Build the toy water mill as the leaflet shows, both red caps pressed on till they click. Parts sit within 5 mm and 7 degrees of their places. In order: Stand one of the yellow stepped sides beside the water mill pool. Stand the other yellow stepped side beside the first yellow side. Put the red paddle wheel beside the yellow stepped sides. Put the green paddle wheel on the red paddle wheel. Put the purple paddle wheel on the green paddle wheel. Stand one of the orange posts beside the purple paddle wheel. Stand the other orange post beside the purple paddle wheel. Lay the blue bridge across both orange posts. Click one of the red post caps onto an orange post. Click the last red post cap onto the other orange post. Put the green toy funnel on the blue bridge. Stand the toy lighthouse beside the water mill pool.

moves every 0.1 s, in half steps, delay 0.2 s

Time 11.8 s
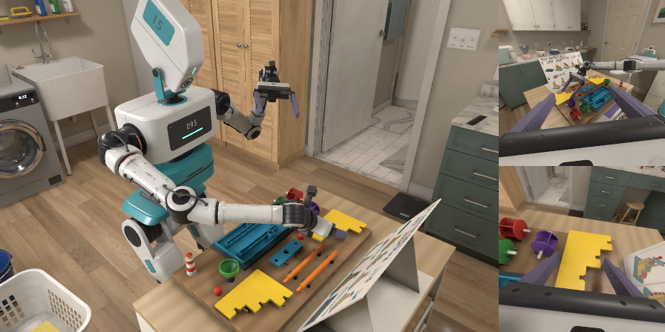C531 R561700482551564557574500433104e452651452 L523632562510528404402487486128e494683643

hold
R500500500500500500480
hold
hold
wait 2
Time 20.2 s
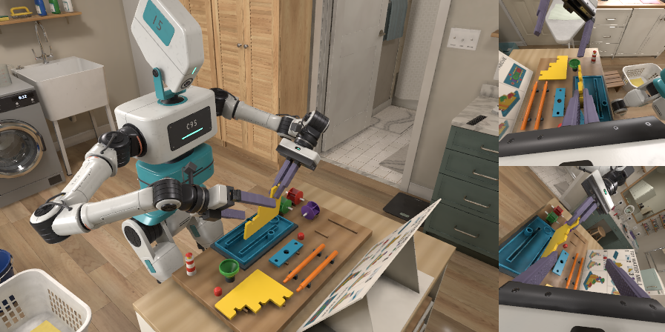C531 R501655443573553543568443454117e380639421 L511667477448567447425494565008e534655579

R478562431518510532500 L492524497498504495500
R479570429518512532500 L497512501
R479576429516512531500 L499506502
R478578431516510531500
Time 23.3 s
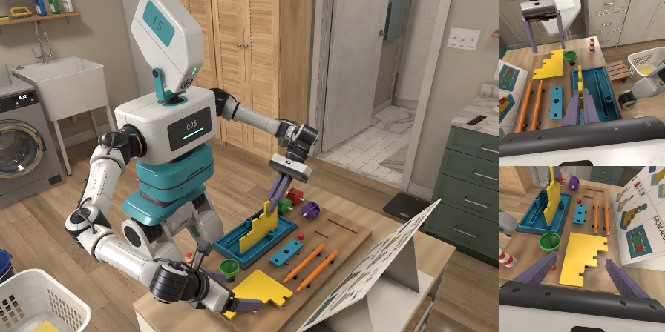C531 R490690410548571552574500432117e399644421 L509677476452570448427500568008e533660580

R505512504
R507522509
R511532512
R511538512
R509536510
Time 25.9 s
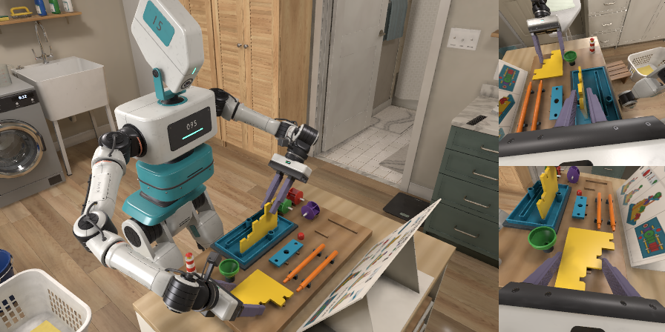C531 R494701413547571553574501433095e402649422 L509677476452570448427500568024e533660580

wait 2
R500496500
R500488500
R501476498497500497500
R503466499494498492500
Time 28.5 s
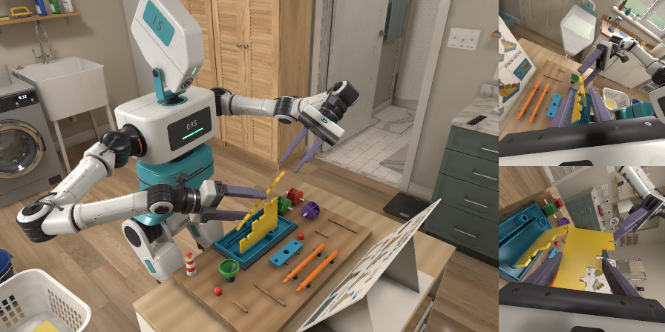C531 R502655454587535535544414476095e369641424 L523634471436561454423450540036e530626559

hold
L497504497
R500498500498500499500 L491508495
L481516487
R500500500 L473524482
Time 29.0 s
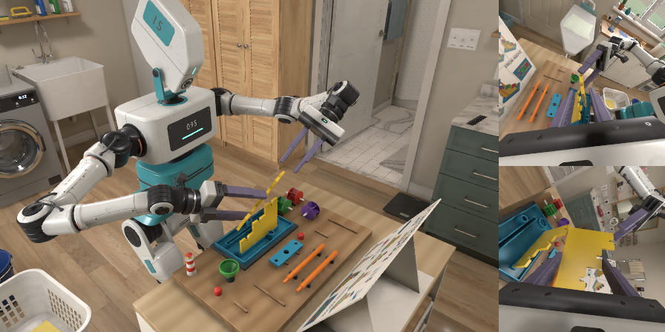C531 R502655454587535535545414476095e369641424 L523634470436561454423450540036e530627559

L466532477
L466534475
L470530477
L475524481
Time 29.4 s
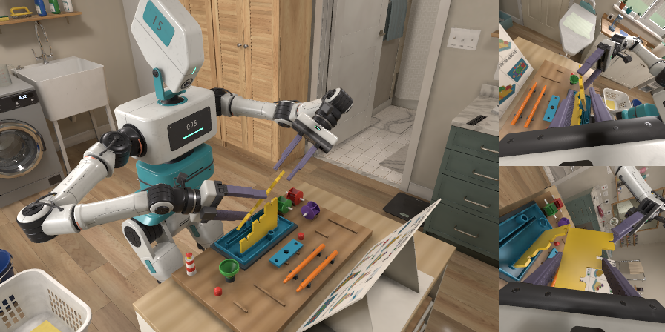C531 R502655454587535534544413477095e369641424 L517640466436561454423450540036e530632558

L485514488
L493508495
hold
hold
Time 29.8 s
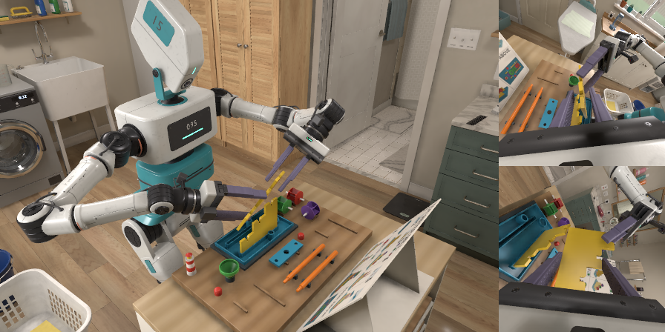C531 R502655454587535534544413477095e369641424 L512644463436561454423450540036e529635557

L500498500500500500464
hold
hold
hold
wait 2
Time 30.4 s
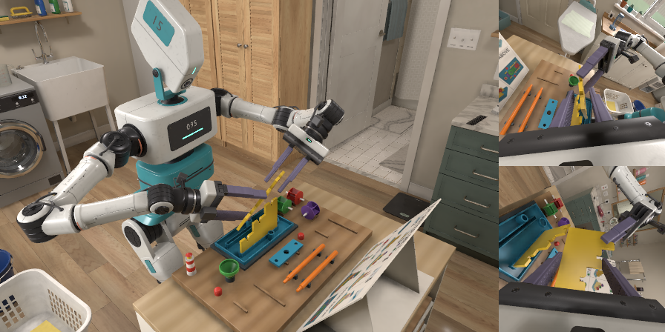C531 R502655454587535534544413477095e369641424 L512645463436561454423450540026e529635557

hold
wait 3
R500500500500500500518
hold
hold
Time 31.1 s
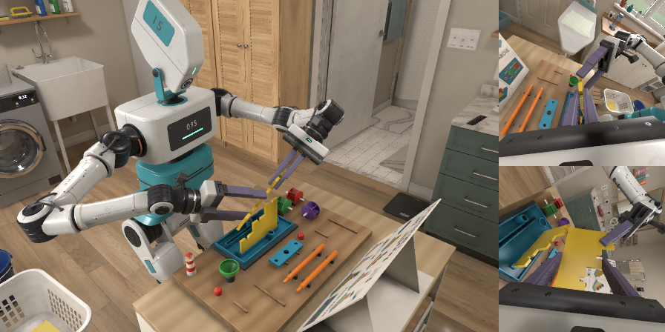C531 R502655454587535535545414477095e369641424 L512645463436561454423450540008e529635557

hold
R496498499
R491496497
R479492493 L499500502
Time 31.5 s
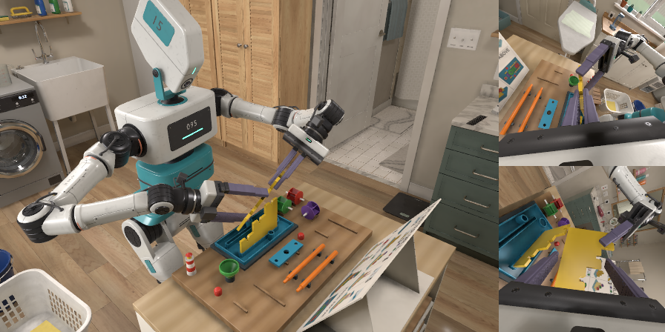C531 R502655454587535535545413477113e369641424 L512645462436561454423450540008e529635557

R467486486
R457472478 L495500509498502495500
R449458469 L489502519493506491500e508522520
R453448466 L482508534488510485500
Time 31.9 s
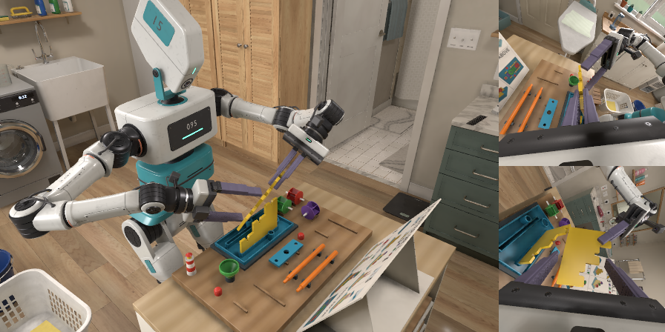C531 R495651451587535534544413477113e362637426 L511645463437562454423452541008e530636558

R461444465 L475518546484514479500
R473452474 L468530554479516476500
R486472485 L467546556477516475500
R494488492 L468560554479518476500
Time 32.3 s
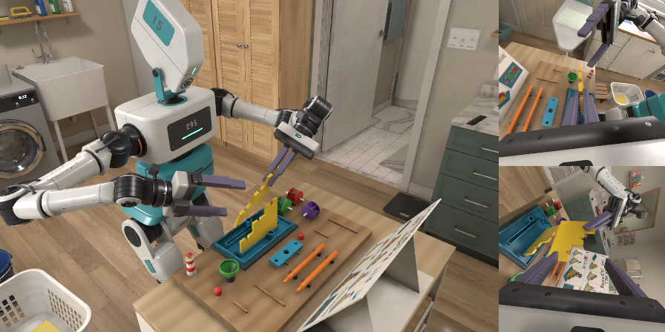C531 R486640444587536535545413477113e354632430 L506649473443565451420470553008e534645569

L469572551480518478500
L472574543483516481500
L479570535486512485500
L488556523493508489500
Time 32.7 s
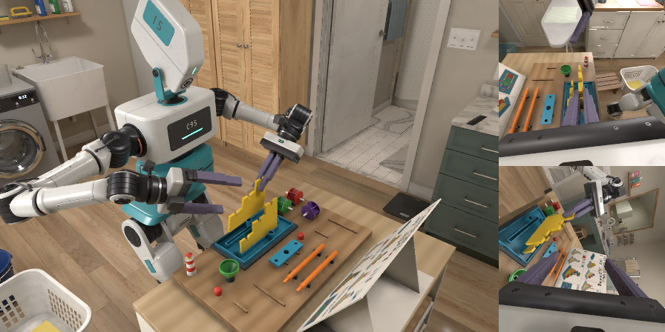C531 R485638443587535535545414477113e354631430 L500663484449567446424493565008e534657584

L494536511498504495500
L499518502
L500506500
hold
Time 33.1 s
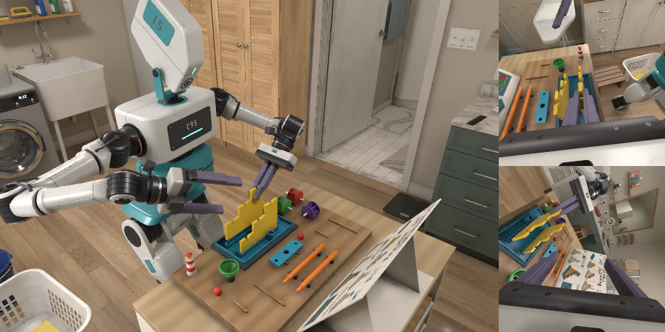C531 R485639443587535535545414477113e354631430 L498672487450568446426500568008e533662590

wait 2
L500500500
L500502500
L500504500
L500506500
L501508503
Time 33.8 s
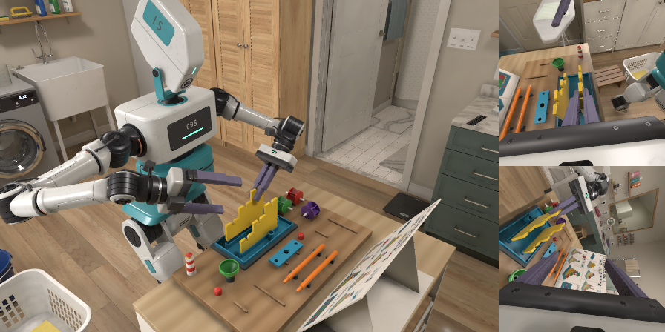C531 R485639443587535535545414477113e354631430 L498673487450568446426500568008e533663590

L501508503
L502508501
L500508500501500498500
L500508500503500497500
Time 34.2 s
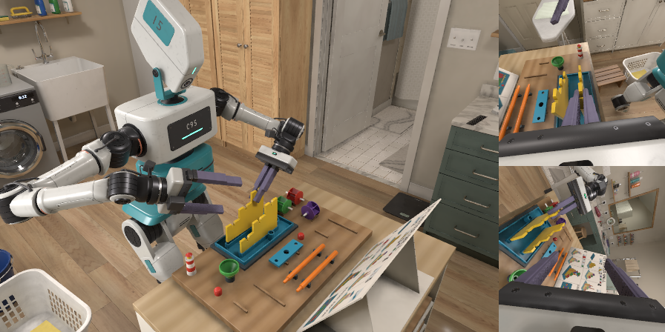C531 R485639443587535535545414477113e354631430 L498674487450568446426500568008e532663591

L499506497503500497500
L497506497503500497500
L497504497
hold
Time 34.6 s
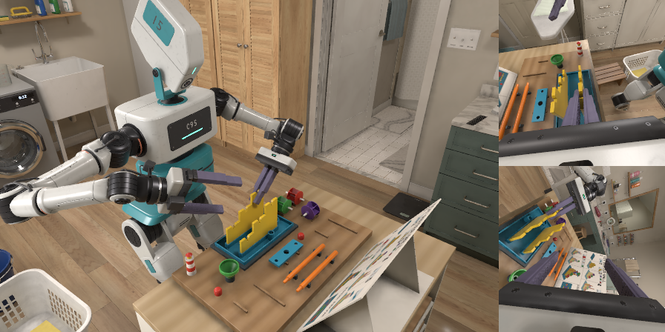C531 R485639443587535535545414477113e354631430 L498676487451570447426500568008e532663589

L500500500
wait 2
L500502500
L500506500
L500508500
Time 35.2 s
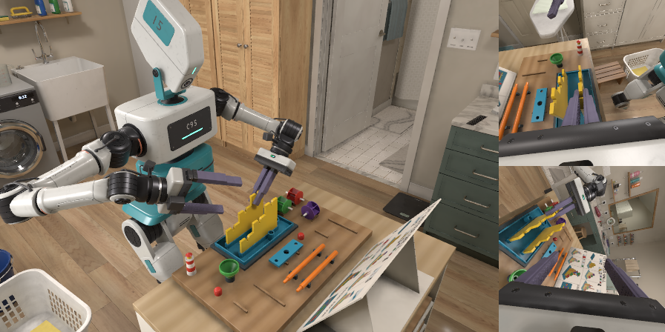C531 R485639443587535535545414477113e354631430 L498677486452570448426500568008e532663589

L500508500
L500506500
L500502500500500500516
L500502500
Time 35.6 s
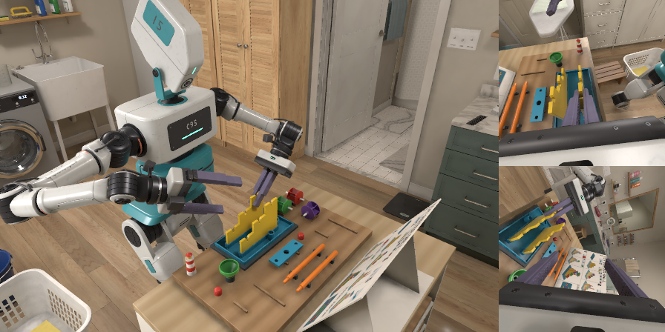C531 R485638443587535535545413477113e354631430 L498678486452570448426500568008e532664590

hold
hold
R501500503
R506502506501500503500 L500494500
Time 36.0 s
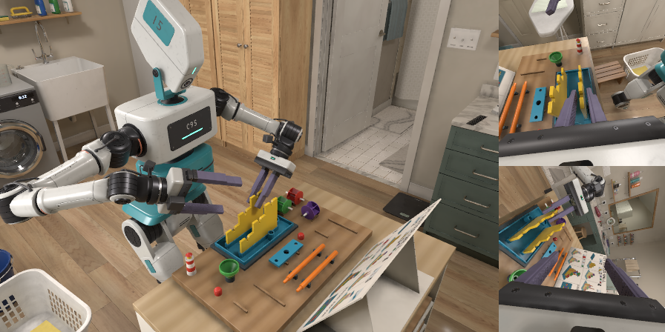C531 R485639443587535535545414477113e354631430 L498678486452570448426500568024e532664590

R515506516504502506460 L501488503
R530514536511504512460 L505474504
R546522557514506520460 L508460507
R556530571517506525460e588522468 L512452513
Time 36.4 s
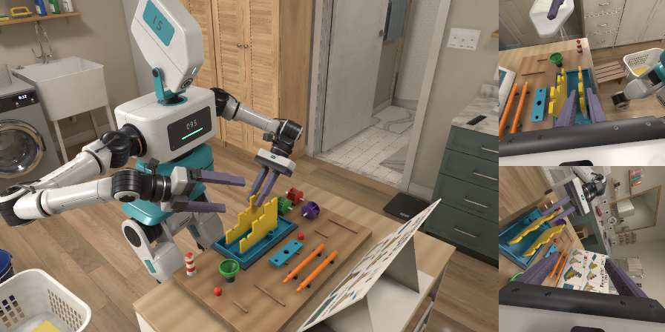C531 R489640448585538535549417473101e359634427 L498675487452570448426500568024e533662589

R559536578518508526479 L519450519
R558538580518508528500 L530452534
R558540582520508528500 L546458550
R555542583520510526500 L559464566
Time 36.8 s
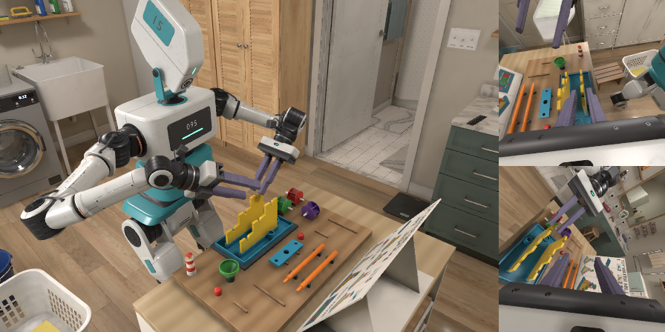C531 R501648464578550537562432460058e380638421 L503665492452570448426500568024e535657591

R553544585518508526500 L565466574
R550546586518508526500 L569468575
R548548585518508526500 L567470573
R546548584518508526500e596502523 L556474562
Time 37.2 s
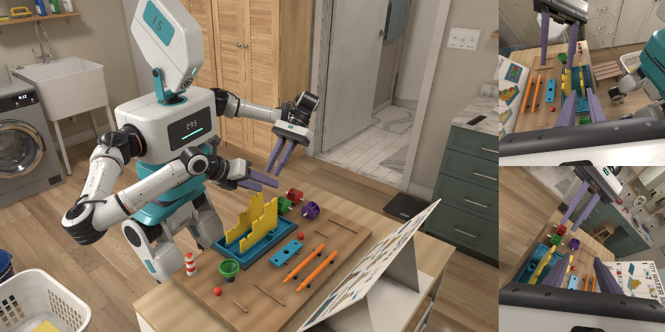C531 R514658483569560540571453448058e404641421 L517657507452570447426500567024e536652603

R546548584517508525500e595504532 L541480546
R544548586517508525500 L524488528
R542550585518506526500 L512496513
R543550583517506523500
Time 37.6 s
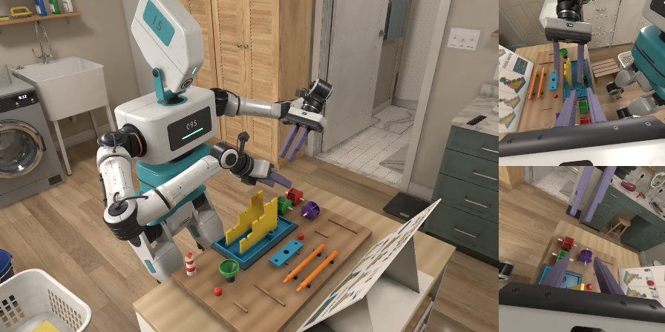C531 R524668502559567545575475439058e426643428 L526653518452570447426500568024e536649610

R540548580516508521500
R532540566513506517500
R524528547511504512500
R512516526506502506500
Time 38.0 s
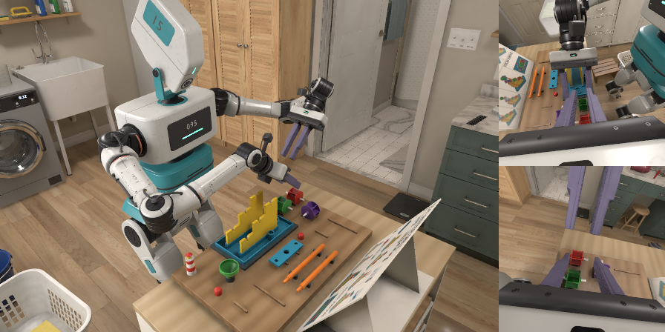C531 R532679519550570551575495433058e441647439 L527652518452570448426500568024e536649610

R505506510
hold
hold
R502506501
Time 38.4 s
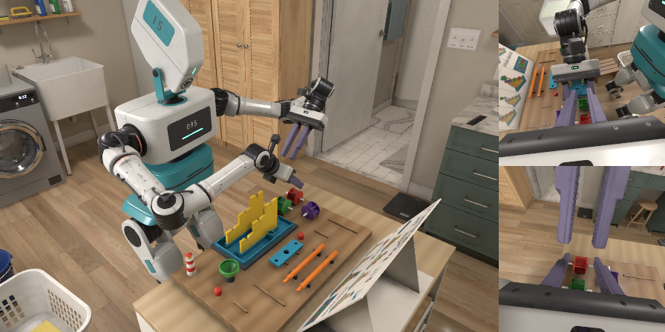C531 R534681523548571552574500433058e444648442 L527652518452570448426500568024e536649610

R503512503
R506524506
R507532509
R509536510502500501500
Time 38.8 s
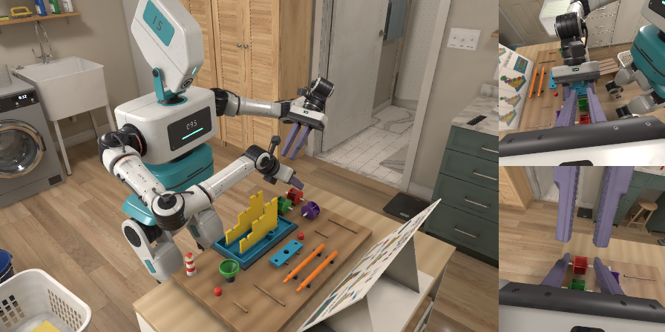C531 R535684523548571552574499433058e444650443 L527652518452570448426500568024e536649610

R509536510
R508528507
R506518506
R503510503
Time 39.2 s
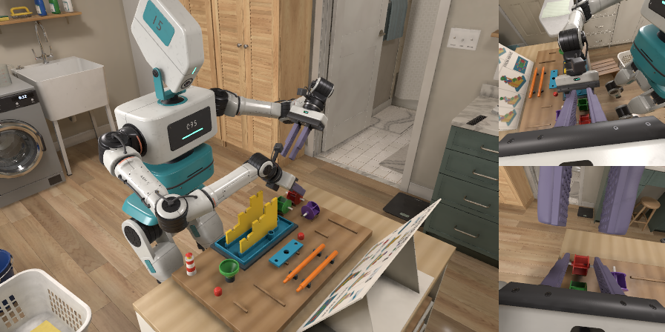C531 R537691525548570553574500433058e445653445 L527652518452570448426500568024e536649610

hold
R500502500
R500500500499502502467
R500500500
